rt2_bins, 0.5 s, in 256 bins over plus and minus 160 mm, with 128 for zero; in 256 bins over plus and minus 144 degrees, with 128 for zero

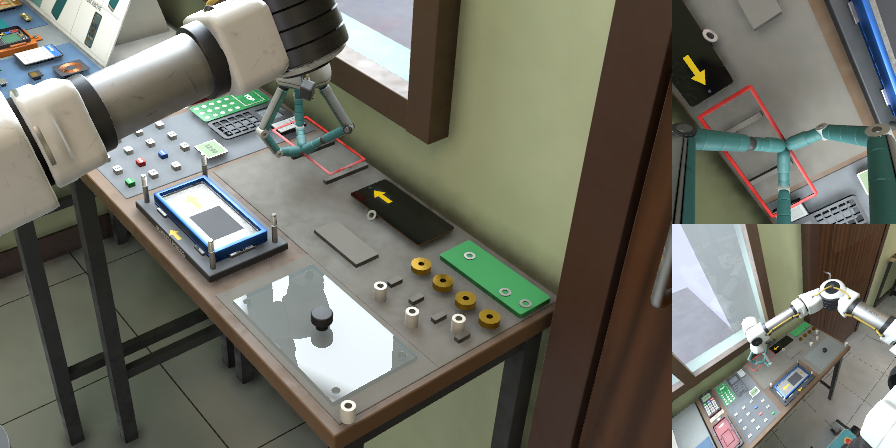R 616 129 22, -1 0 -100, -59 81 1, 1, tips 0 -5 168, 8 5 168, -6 3 168. Base. Camera 42 -926 782, 42 69 -59, 86 -51 1

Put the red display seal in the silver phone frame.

0 43 106 152 128 132 128 255 128 128 128 128 128 128 128 128 128 128 128 128
